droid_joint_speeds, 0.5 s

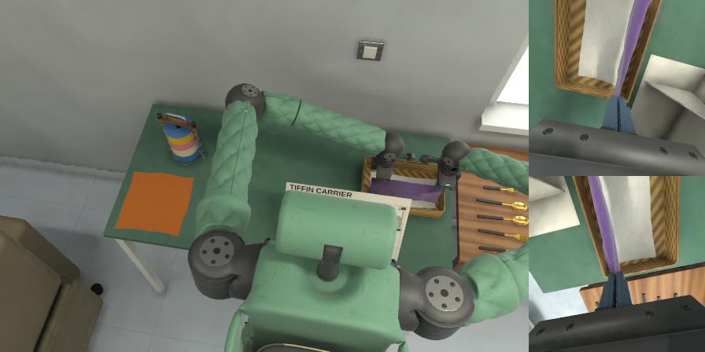R joints 88 61 -116 111 -103 64 -38, 669 -366 166, 0 0 -100, 100 3 1, 2. L joints 84 11 -111 96 81 -69 0, 664 -159 167, 0 0 -100, -100 -3 0, 2. Torso joints 884. Base. Camera -261 14 1672, 49 14 -86, 20 -98 -5

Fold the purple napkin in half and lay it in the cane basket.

[-0.03, 0.02, -0.04, 0.02, -0.05, -0.05, 0.01, 0.97, -0.04, -0.01, -0.02, 0.02, -0.05, 0.01, 0.07, 0.96, 0.005, 0.000, 0.000, 0.000]
